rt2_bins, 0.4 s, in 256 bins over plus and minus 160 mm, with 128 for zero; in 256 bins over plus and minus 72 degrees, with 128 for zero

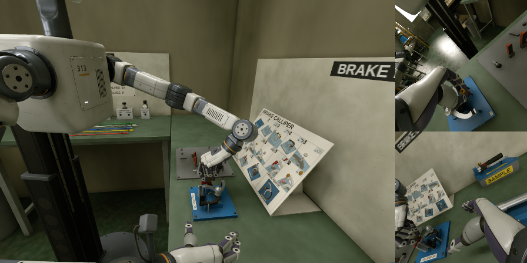R 538 -264 84, 18 91 -36, 98 -20 0, 96, tips 15 -12 123, 21 106 124, 4 106 125, -13 107 122, -28 104 102. L 534 -25 68, -1 -1 -100, 99 11 -1, 8, tips 15 -35 124, 24 -57 125, 6 -58 124, -10 -43 56, -22 -42 51. Base. Camera 520 -575 474, -6 93 -37, 100 8 2

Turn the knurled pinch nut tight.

0 128 128 128 128 128 128 0 128 128 128 128 128 128 128 128 128 128 128 128 128 128 128 128 129 129 128 128 123 255 128 128 128 128 128 128 128 128 128 128 128 128 128 128 128 128 128 128
